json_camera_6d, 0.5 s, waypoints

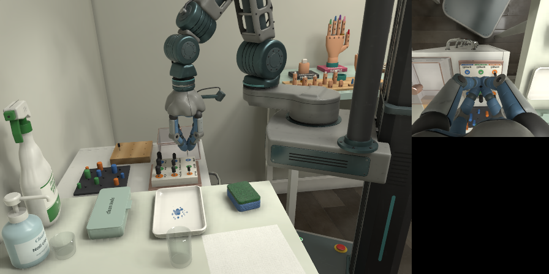R -53 19 921, 3 92 40, -64 32 -70, 2, tips 0 -9 157, 10 0 158, 0 12 158, -10 0 158. Base. Camera 485, -4 -92 -40
{"arm": {"position": [-0.053, 0.019, 0.921], "rotation": [0.766, 0.235, -0.598, -0.642, 0.324, -0.695], "gripper": 0.002, "thumb": [0.000, -0.009, 0.157], "index": [0.010, 0.000, 0.158], "middle": [0.000, 0.012, 0.158], "ring": [-0.010, 0.000, 0.158]}, "base": [0.000, 0.000, 0.000]}

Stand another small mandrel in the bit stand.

{"arm": {"position": [-0.051, 0.025, 0.922], "rotation": [0.764, 0.225, -0.604, -0.644, 0.331, -0.690], "gripper": 0.000, "thumb": [0.000, 0.001, 0.151], "index": [-0.010, 0.002, 0.146], "middle": [0.000, -0.008, 0.145], "ring": [0.010, 0.002, 0.146]}, "base": [0.000, 0.000, -0.001]}
